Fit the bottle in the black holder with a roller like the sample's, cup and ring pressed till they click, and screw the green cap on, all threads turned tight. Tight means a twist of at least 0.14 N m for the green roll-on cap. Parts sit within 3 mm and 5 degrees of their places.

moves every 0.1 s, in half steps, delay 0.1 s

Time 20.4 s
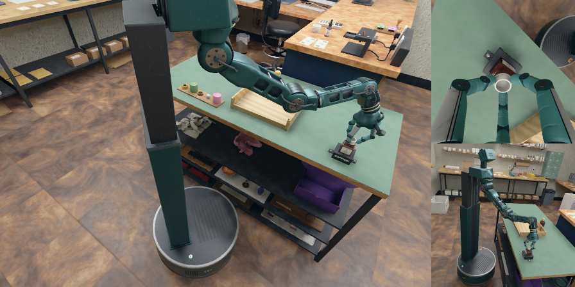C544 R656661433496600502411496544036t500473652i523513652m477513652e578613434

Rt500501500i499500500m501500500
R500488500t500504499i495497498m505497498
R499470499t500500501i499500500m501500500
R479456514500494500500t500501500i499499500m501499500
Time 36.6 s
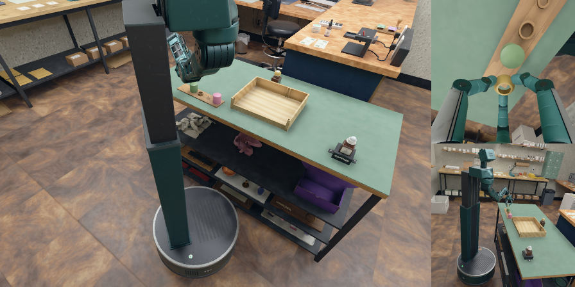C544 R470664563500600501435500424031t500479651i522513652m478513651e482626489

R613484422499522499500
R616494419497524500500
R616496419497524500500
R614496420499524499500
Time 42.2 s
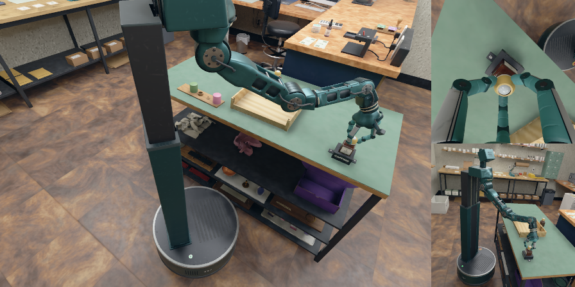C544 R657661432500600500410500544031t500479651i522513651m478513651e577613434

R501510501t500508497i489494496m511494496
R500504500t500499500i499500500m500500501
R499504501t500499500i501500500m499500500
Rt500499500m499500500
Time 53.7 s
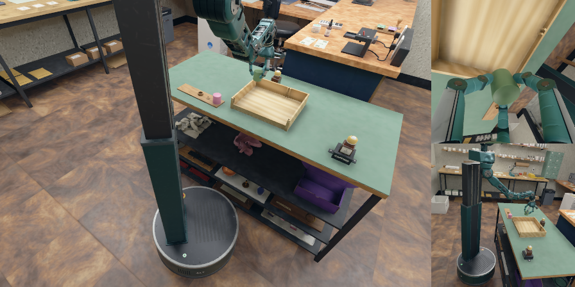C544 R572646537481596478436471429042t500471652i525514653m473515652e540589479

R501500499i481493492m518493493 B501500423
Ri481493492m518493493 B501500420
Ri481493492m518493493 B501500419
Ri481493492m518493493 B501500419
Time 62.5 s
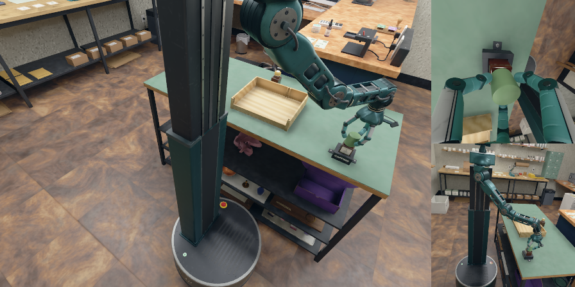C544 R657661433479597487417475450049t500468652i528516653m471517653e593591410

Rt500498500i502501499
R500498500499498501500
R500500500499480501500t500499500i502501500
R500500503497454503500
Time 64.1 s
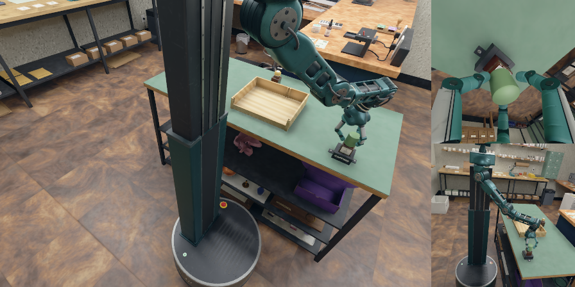C544 R656661433529595495594470483055t500464652i531518653m469518653e594589410

R501498496500386500500
R501500496499386501500
R503500497499386501500
R503500500500386500500
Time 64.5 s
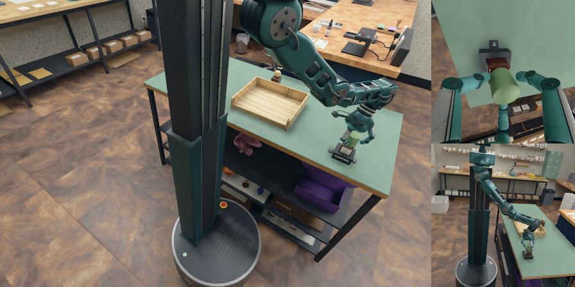C544 R656660432523596518575470559055t500464652i531518653m469518653e595588410

R501500499500386500500
R501500499500386500500
R503500500500386500500
R504500501499386499500
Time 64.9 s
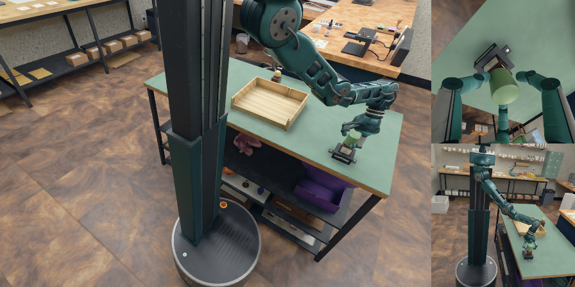C544 R656660432502595530506470595055t500464652i531518653m469518653e595588410

R504500501499386499500
R503500503500386500500
R503500503500386500500
R503500503500386500500
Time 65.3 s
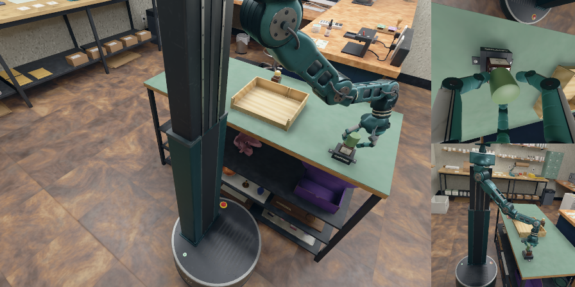C544 R657661432479595521433470568055t500464652i531518653m469518653e596587411

R500500503500386500500
R500498503501388499500t500501501i498499500m502499500
R500500503501410499500t500504501i495497500m505497500
R501500501500440497500
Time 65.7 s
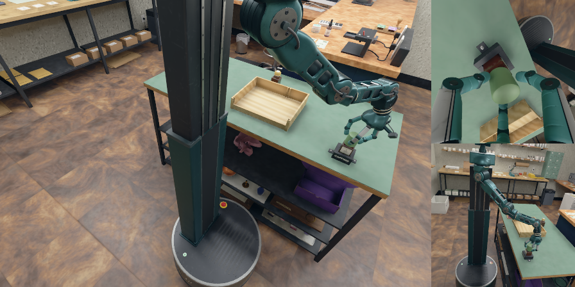C544 R657660433470596500404470501051t500465653i529517653m471517653e596587411

R500500500500470500500t500506500i495497500m505497500
R500500500500490500500t500501500i500500499m505497500
Rt500501499m502499499
Rt500507497i492495497m506496497
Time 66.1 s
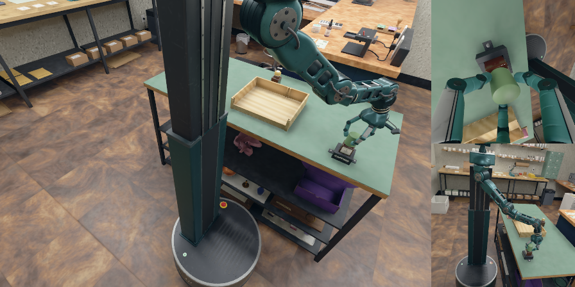C544 R657660433471596496405471488047t500467653i528516653m474515653e596587411

Rt500512496i485491495m512493495
R499500499500520500500t500516495i480489493m517490493
R500500497500548500500
R498500496500578500500
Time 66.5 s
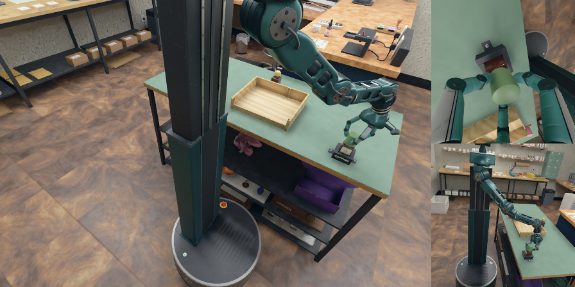C544 R657661433471596501404471503043t500469652i526515653m476514652e595588411

R498500496501600501500m516491493
R497500494501610501500
R496500496499614501500
R494500497499614501500
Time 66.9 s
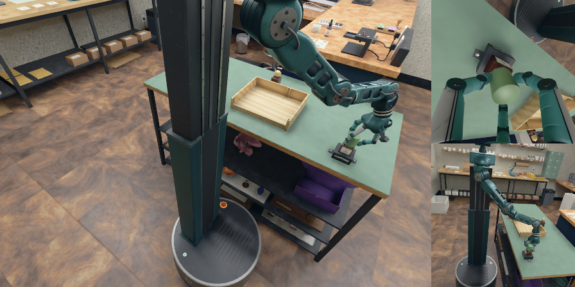C544 R657661432480596521434471569043t500469652i526515653m475514652e595588410

R496500499500614500500
R494500500500614500500
R494500500500614500500
R496500502501614501500
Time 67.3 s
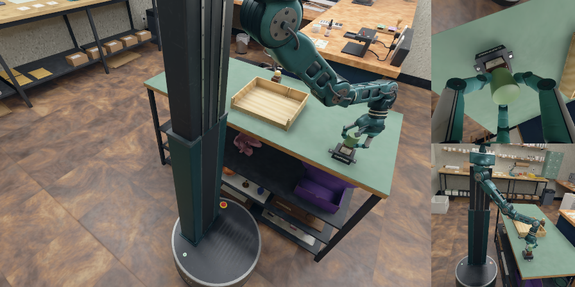C544 R656661432503596529508471595043t500469652i526515653m475514652e594589410

R494500503501614501500
R497500503501614501500
R497500503500614500500
R499500504500614500500
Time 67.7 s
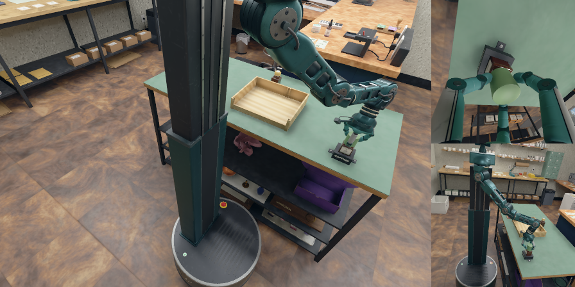C544 R656661432526596514582471549043t500469652i526515653m475514652e595589411

R499500504500614500500
R500500506503614500500
R502500504503614500500
R503502503500616500500
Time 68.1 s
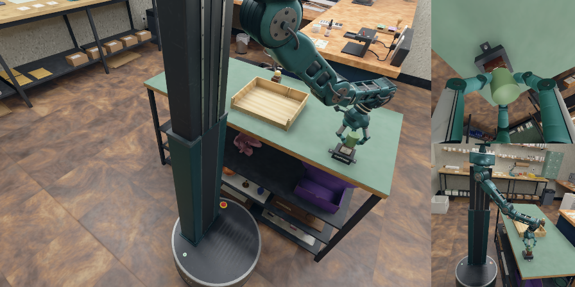C544 R656661433529596494594471481043t500469652i526515653m476514652e595588411

R503500503500616500500
R503500503501614499500
R503502503501614499500
R504502501500614500500
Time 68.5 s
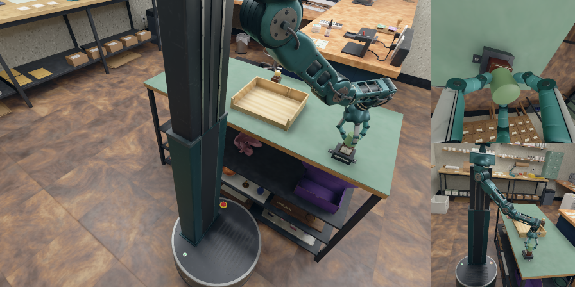C544 R656661433515596474548470417043t500469652i526515653m475514652e595588411

R504500501500614500500
R506500500500614500500
R504500498501614499500
R503500497500614497500
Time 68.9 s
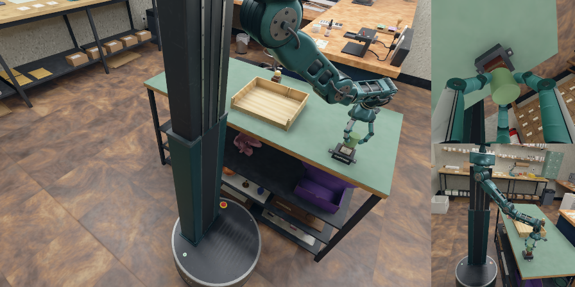C544 R657661433490596472470471409043t500469652i526515653m476514652e596587411

R503500497499612499500t500512496i485491493m514492494
R501500499500590500500t500505499i493496498m506497498
R501500499500560500500t500499500i500500501m499500500
R500500500500530500500t500499500i501500500
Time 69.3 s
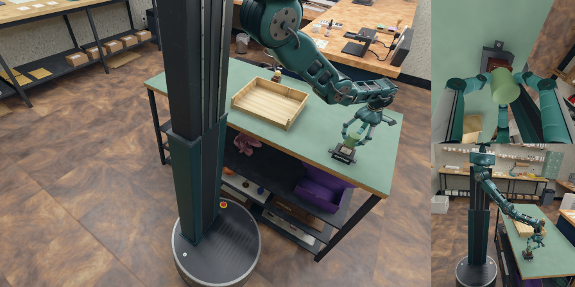C544 R657661433476596484421471447045t500468653i527516653m475515653e596587411

Rt500498500i501501500m499501500
R499500501500482500500t500498500i502501500m499501500
R499500501500454500500t500496500i503502500m497502500
R497500503500424500500t500498499i503502499
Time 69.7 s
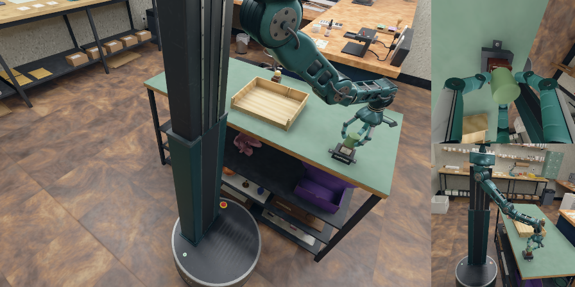C544 R657661433478596481427471438050t500465653i529517653m472516653e596587411

R496500502500402500500i502501499
R496500502500392500500m498501500
R494500500500388500500
R494500500500388500500t500500501
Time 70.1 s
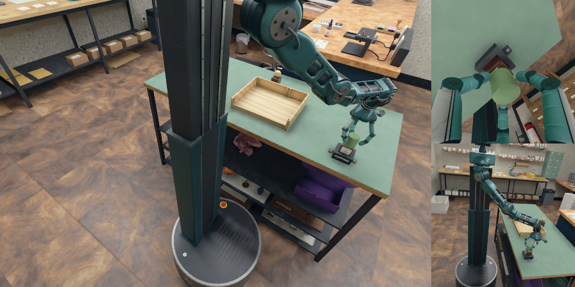C544 R656661433497596471490471405054t500464652i531518652m470517653e595588411

R496500499500390500500i499499500m502499500
R499500499500414500500t500504501i496497500m505497500
R499500499500442503500t500505500
R499500499499470501500t500506500i496498500m505497500
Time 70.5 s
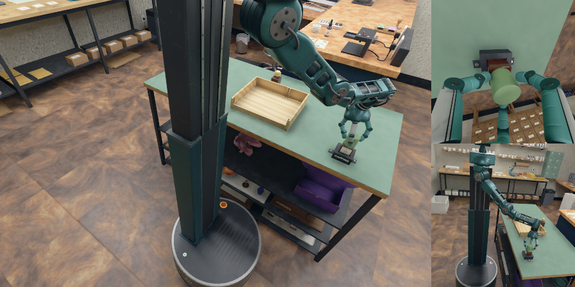C544 R656661433515596475549471418048t500467653i529516653m473516653e595588411

R500498500500490500500t500506500i499500500m501500500
R500500500t500502499i497498499m504498499
Rt500507497i490494496m510494496
R501500499500502500500t500511496i484491494m517490493
